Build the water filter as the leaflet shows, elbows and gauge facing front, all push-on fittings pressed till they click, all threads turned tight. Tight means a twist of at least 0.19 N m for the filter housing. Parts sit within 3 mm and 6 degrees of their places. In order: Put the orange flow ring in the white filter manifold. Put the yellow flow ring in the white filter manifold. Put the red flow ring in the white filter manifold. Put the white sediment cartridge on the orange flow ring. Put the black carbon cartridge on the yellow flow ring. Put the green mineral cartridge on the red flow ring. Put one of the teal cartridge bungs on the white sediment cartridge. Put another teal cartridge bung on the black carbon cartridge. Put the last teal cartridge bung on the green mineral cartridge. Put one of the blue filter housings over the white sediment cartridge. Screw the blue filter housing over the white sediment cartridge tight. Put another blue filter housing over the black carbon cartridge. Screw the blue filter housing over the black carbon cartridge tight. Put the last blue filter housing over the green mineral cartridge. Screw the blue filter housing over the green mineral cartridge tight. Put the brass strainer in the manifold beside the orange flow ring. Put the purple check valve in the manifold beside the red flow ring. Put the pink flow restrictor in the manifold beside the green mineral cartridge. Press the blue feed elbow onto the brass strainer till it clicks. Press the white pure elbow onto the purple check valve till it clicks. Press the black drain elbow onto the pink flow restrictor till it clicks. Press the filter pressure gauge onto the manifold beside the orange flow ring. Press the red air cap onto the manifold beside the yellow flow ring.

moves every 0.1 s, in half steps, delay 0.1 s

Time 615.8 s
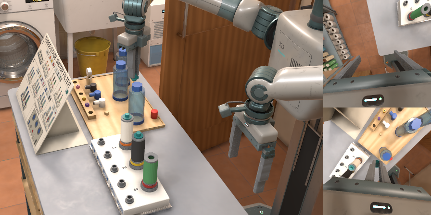C534 R491716607500600500554500584013e513655686 L568703476500600500466500594128e645610449

R532498353500480500500e465484366
R530498353499480502500
R530496353499478502500
R530496353499478502500
R530498353498480501500
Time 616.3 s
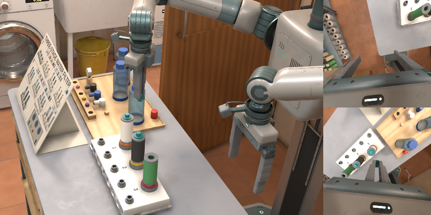C534 R497716574501600500540499592013e507652655 L568703475500600500466500594128e646610449

R530498355498482501500
R530502355498488501500
R532506355499492502500e522504353
R531520359e530510355
R528534369e534518368
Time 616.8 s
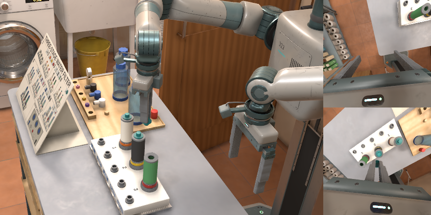C534 R504717541501600501530499595013e510653622 L568703475500600500466500594128e646610449

R519554410
R511564453
R501548488
R499524502
hold
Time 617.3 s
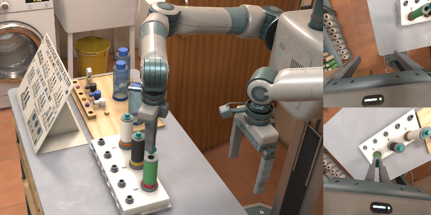C534 R507727525500600501529499596013e513658610 L568703475500600500466500594128e645610449

hold
hold
hold
hold
R500500506
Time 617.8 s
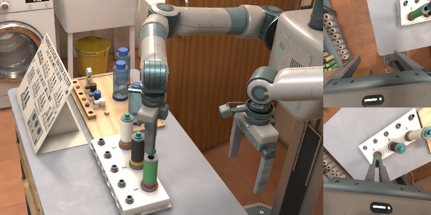C534 R507728525500600500529500596013e513658610 L569703475500600500466500594128e646610449

R500500508
hold
hold
R503498505
hold
hold
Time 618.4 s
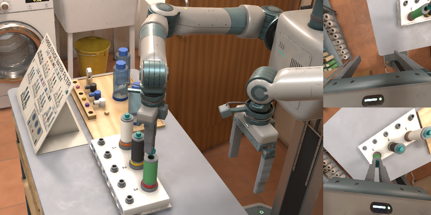C534 R506728526500600500529500596013e513659611 L568703475500600500466500594128e646610449

R504504501
R506510500498500499500
hold
hold
R503500503
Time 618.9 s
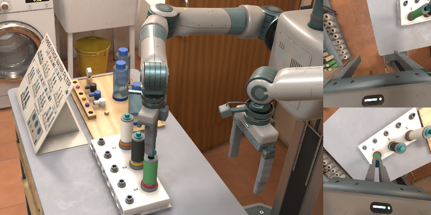C534 R507730525500600500529500596013e512660611 L568703475500600500466500594128e646610449

hold
hold
hold
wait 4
R501506502
R501514502
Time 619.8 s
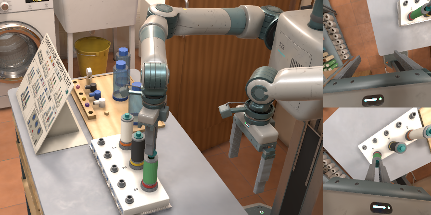C534 R507730525500600500529500596013e512660611 L568703475500600500466500594128e645610449

R501518502
R501514502
hold
hold
hold
hold
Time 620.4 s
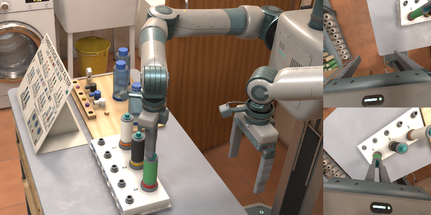C534 R507733525500600499529501596013e512661611 L568703475500600500466500594128e645610449

R501508502
R501512504
R501516504
R502518507
R502520507
R502522507
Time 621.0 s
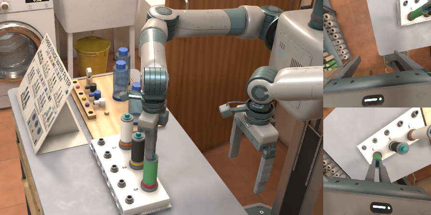C534 R507734525500600499530501596013e512662611 L569703476500600500466500594128e645610449

hold
hold
R501510504
R501500502
R501496502
R501496502502500501511
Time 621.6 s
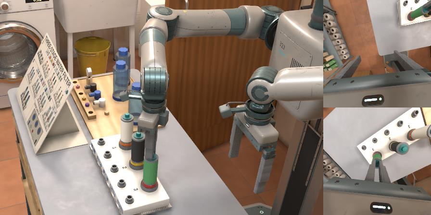C534 R507734525500600499530500596013e512662611 L568703475500600500466500594128e645610449

hold
hold
hold
R501498502
hold
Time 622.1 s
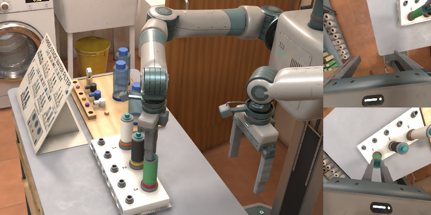C534 R507734525500600500530500596024e512662611 L568703475500600500466500594128e646610449

hold
R501470502
R502442509
R498422539498494499500
R492428575500488500500
R486450612500482500500
R481474636500478500527
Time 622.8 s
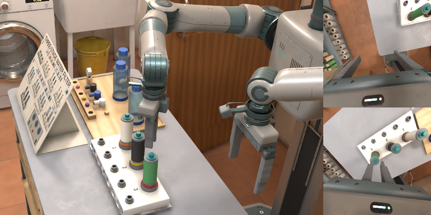C534 R507723530500600500527500596024e511656616 L569703475500600500466500594128e646610449

R480490648500476500500
R479496650500474500500
R482498649501474498500e491504637
R484498649502476499500
R484496649502476499500
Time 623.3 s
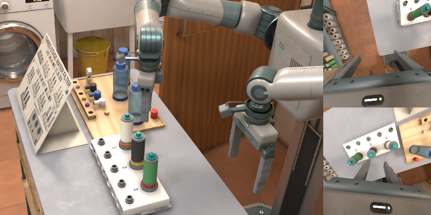C534 R502720564500600499507501600051e506655653 L568703476500600500466500594128e646610449

R481498650502480499500
R479498650501486498500
R481498650500492500500e532512633
R481496650e540508632
R482498649e546510625
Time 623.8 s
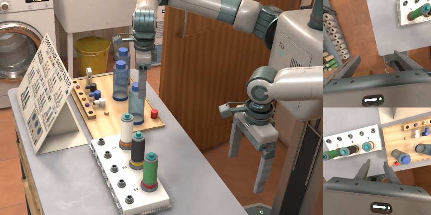C534 R497719597500600499495501600051e512657685 L568703476500600500466500594128e646610449

R483506645e550518618
R484518633502500499500e550524605
R488540594e536528572
R494556552e518530538
R499548518
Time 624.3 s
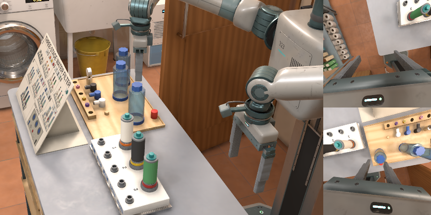C534 R493724625500600499494501600051e522662706 L568703476500600500466500594128e645610449

hold
hold
hold
hold
hold
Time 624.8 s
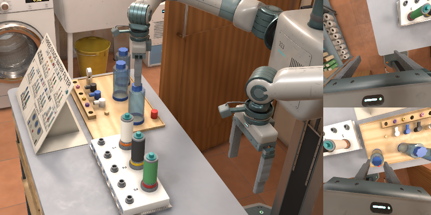C534 R493729626500600500494500600051e522664706 L568703476500600500466500594128e645610449

hold
hold
R502498499
R502498499
hold
hold
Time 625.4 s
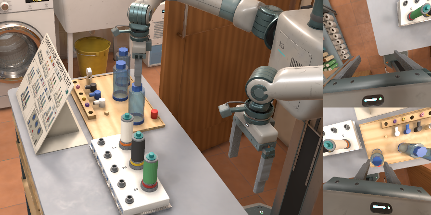C534 R493729625500600500494500600051e522664706 L568703476500600500466500594128e645610449

R500518500500502500500
R500536500500504500500
R500544500
R500536500
R502520501499502502500
hold
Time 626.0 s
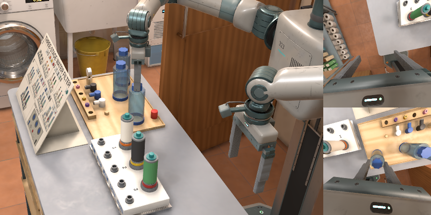C534 R493736625500600500496500600051e521667706 L568703476500600500466500594128e645610449

hold
R502498501500500500460
R502498501500500500460
R502500501500500500460
R502500501500500500490
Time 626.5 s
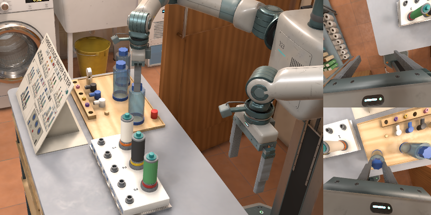C534 R493736625500600500497500600039e521667706 L568703476500600500466500594128e645610449

R502500501500500500490
R502500501500500500490
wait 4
R501474490
R498446477500498500500
R495414451500492500500e477454454
R494396432500480500500
R494386417500464500500
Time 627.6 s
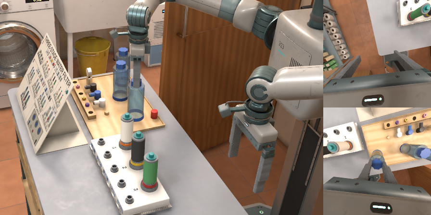C534 R492727620500600500494500600039e520664702 L568703476500600500466500594128e645610449

R493384413499450502500
R493388413499442502500
R491388412499440502500
R493392413500438500500
R493396413500438500500e485446398
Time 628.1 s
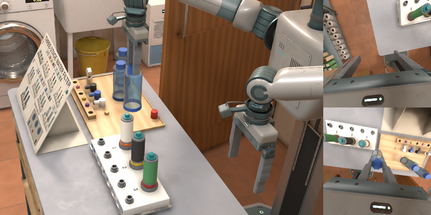C534 R490700599500600500452500588039e512649679 L568703476500600500466500594128e645610449

R490418408499438502500e487456397
R489444404499444502500e488470395
R490480408499460502500e488488401
R492504423499476502500
R496514453
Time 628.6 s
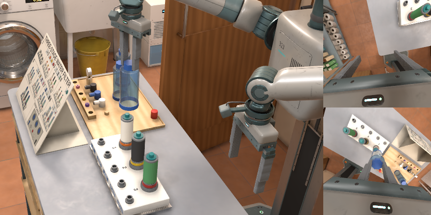C534 R487689578500600500423500564039e509643658 L568703475500600500466500594128e646610449

hold
hold
hold
hold
hold
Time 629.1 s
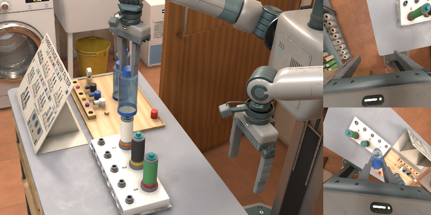C534 R487691576499600500422500563039e509643656 L568703476500600500466500594128e646610449

hold
R501504502501500498500
R501514504
R501534504
R501554504
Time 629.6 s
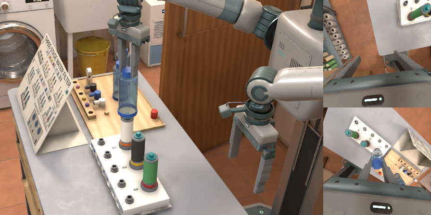C534 R487693576500600500422500563039e509645656 L568703475500600500466500594128e646610449

R501578504
R501594502
R503602503
R503602503
R503588503e494546507
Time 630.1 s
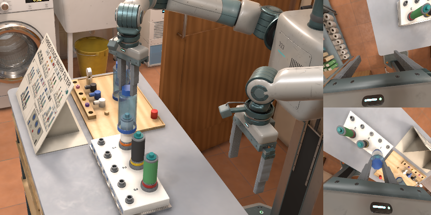C534 R487714576500600500422500563039e506656658 L568703475500600500466500594128e646610449

R503570503
R501540502
hold
R501502502
hold
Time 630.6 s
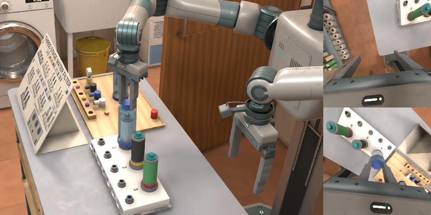C534 R487723576500600500422500563039e506661659 L568703475500600500466500594128e646610449

hold
hold
hold
R503498505
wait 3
R501500502
R499504502
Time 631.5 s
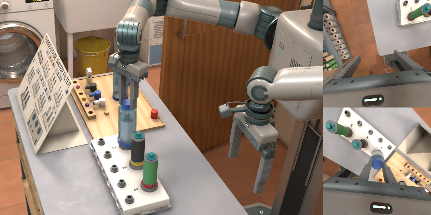C534 R487723576500600500422500563039e506661659 L568703476500600500466500594128e646610449

R499508502
R502510501
hold
R501502502
hold
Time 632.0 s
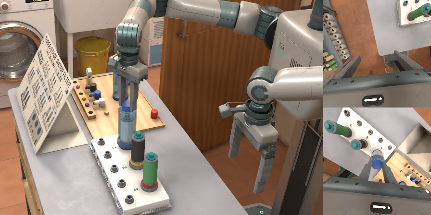C534 R487725576501600500422500563039e506662659 L568703476500600500466500594128e646610449

hold
R501504502500546500500
R501504502500594500500
R501504502500628500500
R501504502500636500500e501492498
R501504502500638500500
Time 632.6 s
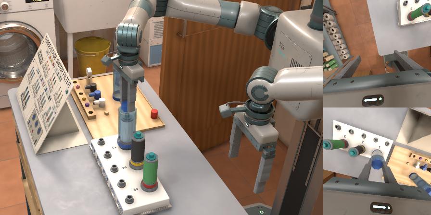C534 R487725576501600500466500594039e506661659 L568703475500600500466500594128e646610449

R501504502500638500500
R501504504500640500500
R501504504500640500500
R501504504502640501500e501490496
R501504504502638499500
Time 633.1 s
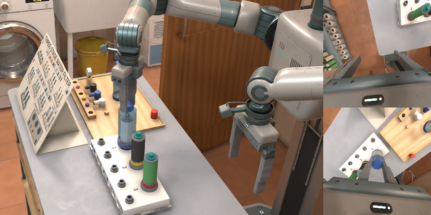C534 R487725576500600500565500576039e506659659 L568703475500600500466500594128e646610449

R501504504501638498500
R501504504501638498500
R501504504501640498500e501490496
R503504505501640498500
R503504505501640498500
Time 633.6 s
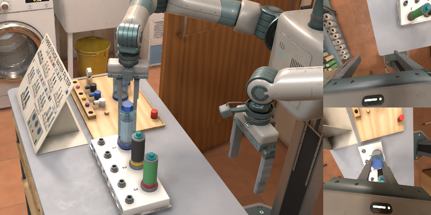C534 R487725576500600500598500482039e507656659 L568703475500600500466500594128e645610449

R503504505501640498500
R503504503501638498500e502488494
R503504503501638498500
R503504503501638498500
R503504503501640498500
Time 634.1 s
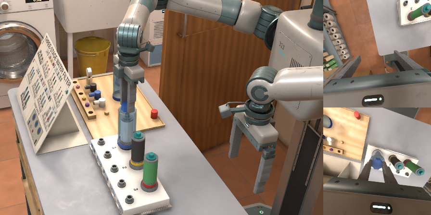C534 R487726576499600500533500405039e507653659 L568703475500600500466500594128e645610449

R503504503499640498500
R503504503499640498500e502488494
R503504503499638498500
R503504503499638498500
R503504503498638499500
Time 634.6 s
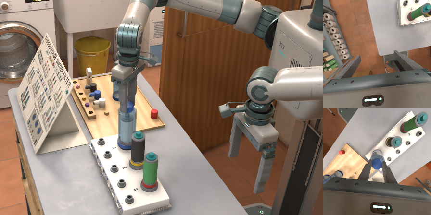C534 R487726576500600501434500425039e508649658 L568703475500600500466500594128e646610449

R503504503498632499500
R501504502498592499500
R501504502498548499500
hold
hold
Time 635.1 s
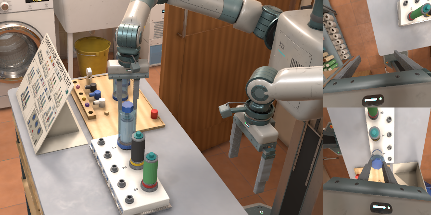C534 R487726576500600500401500486039e508648658 L568703475500600500466500594128e646610449

hold
R501498502500500500500
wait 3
R501500502498482499512
R501502502498458499500
R501504502498422499500
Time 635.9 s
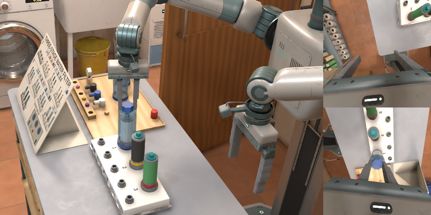C534 R487726576500600500402500482051e508648658 L568703475500600500466500594128e646610449

R501502502500392500500
R503500503500374500500
R504498501500368500500
R503498503498368499500
R501498502498366499500e497516497
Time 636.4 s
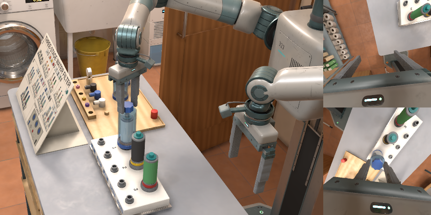C534 R487726576501600500449501414051e507653658 L568703475500600500466500594128e646610449

R501500502498366499500
R501498502498366501500
R501498502499366502500
R501498502499366502500
R501498502500368500500e497514495
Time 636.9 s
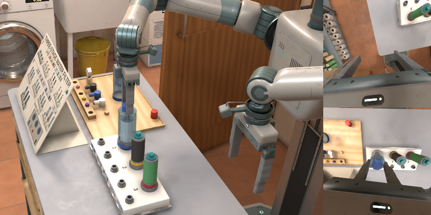C534 R487726576500600500547500412051e507656659 L568703475500600500466500594128e646610449

R501500502500368500500
R501498502498368499500
R501498502498366499500
R501498502498366499500e499510498
R501498502500366500500
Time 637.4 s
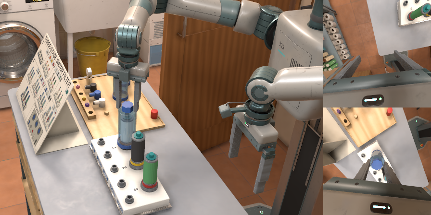C534 R487726576501600500600499493051e506659659 L568703475500600500466500594128e646610449

R501498502500366500500
R501498502500366500500
R501500502500366500500
R501500502498368499500e499508498
R503500503498368499500
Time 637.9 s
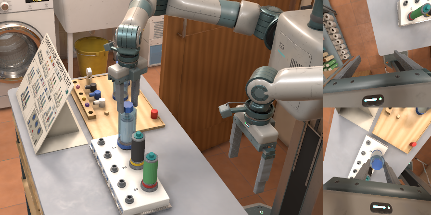C534 R487726576501600500565499576051e506660659 L568703475500600500466500594128e646610449

R503498503498372499460
R501498502499396502460
R501498502499434502460
R501498502500506500490
R501498502500574500490
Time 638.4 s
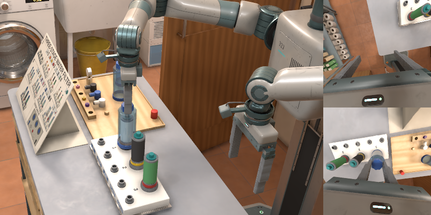C534 R487726576501600500485500599041e506662659 L568703475500600500466500594128e646610449

R501498502502618501490
R501498502502634501500e501490496
R501498502502636501500
R501498502502638501500
R501498504502638501500
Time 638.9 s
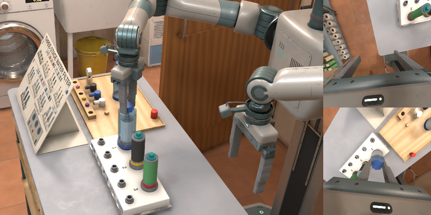C534 R487727576500600499567500574041e506660659 L568703475500600500466500594128e646610449

R501498504502638499500e502484494
R501498504502638499500
R501498504502636499500
R503498503502636499500
R503498503501636498500
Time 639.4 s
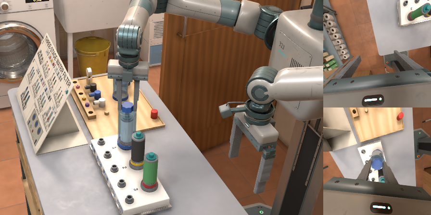C534 R487727576500600499598500479041e506657659 L568703475500600500466500594128e646610449

R503498503501638498500
R503498503501638496500e501488490
R503498503501638496500
R503498503501638498500
R503498503499638498500
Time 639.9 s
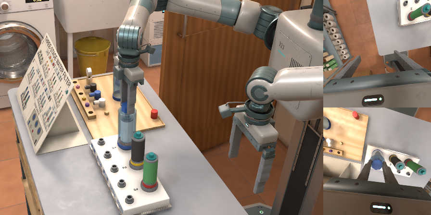C534 R487727576499600500540500408041e507655659 L568703475500600500466500594128e646610449

R503498503499636498500
R503498503499636498500e502488494
R503498503499636498500
R503498503499638498500
R501498502499638498500
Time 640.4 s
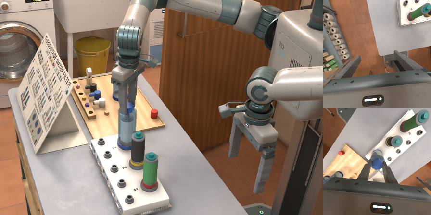C534 R487727576500600501432500426041e507651658 L568703475500600500466500594128e646610449

R501498502498632499500e504482495
R501498502498594499500
R501498502498550499500
hold
hold
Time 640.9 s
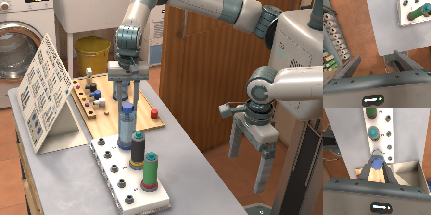C534 R487727576500600501400500491041e508648657 L568703475500600500466500594128e646610449

hold
R501498502498480499510
R501498502498458499500
R501498502498422499500
R503498503498394499500
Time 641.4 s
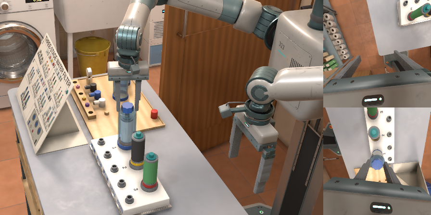C534 R487727576500600500403500476051e508649658 L568703475500600500466500594128e646610449

R503500503498374499500
R503500503498368499500
R501500502500366500500
R501498502500366500500
R502498501500366500500e497514495
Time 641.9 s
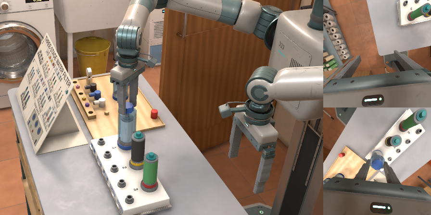C534 R487727576501600500464501407051e507654659 L568703476500600500466500594128e646610449

R502498501498366501500
R501498502498368501500
R501498504498368499500
R501498502500366500500e498510493
R501498502500366500500
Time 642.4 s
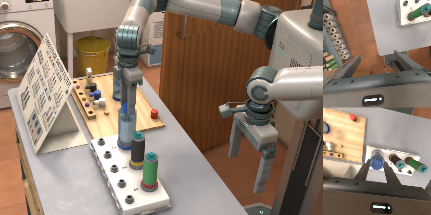C534 R487727576501600500561500420051e506657659 L568703476500600500466500594128e646610449

R502498501500366500500
R501498502498366499500
R501498502498366499500
R501500502498368499500
R501498502499368502500e499508498
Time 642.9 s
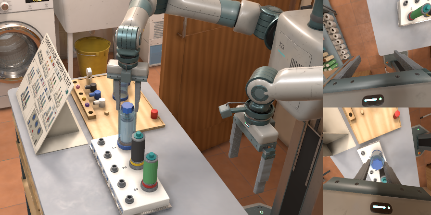C534 R487727576501600500599499511051e506660659 L568703475500600500466500594128e646610449

R501498502499368502500
R503498503500366500500
R503500503500366500500
R501500502500366500500
R501498502498372499460
